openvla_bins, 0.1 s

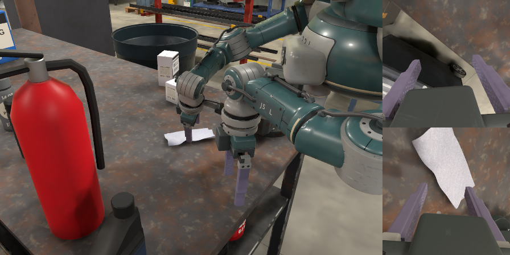R 5 6 939, 3 47 88, 33 -83 44, 58. L 88 117 627, -1 85 53, -13 -52 84, 80. Camera 1440, 1 -85 -53

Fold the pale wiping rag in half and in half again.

127 125 130 114 146 150 222 128 128 128 128 128 128 255
